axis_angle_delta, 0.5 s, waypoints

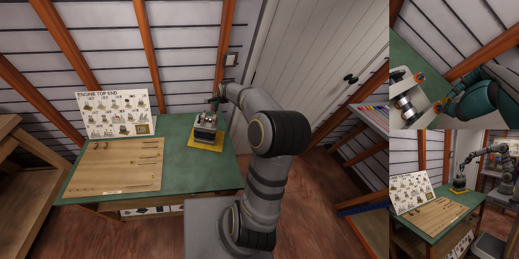R 583 7 248, -1 0 -100, 100 -3 -1, 2, tips 13 30 104, 13 51 106, 6 38 53. Base. Camera 17 154 746, 65 -4 -76, -6 -100 0

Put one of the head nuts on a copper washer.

position: -0.1 -0.2 -0.4; rotation: -0.06 -0.02 -1.00 0.5; gripper: 0.0; thumb: 0.1 1.0 -0.3; index: 0.2 -1.0 -0.3; middle: 0.0 0.0 0.0
base: 0.0 0.0 0.0
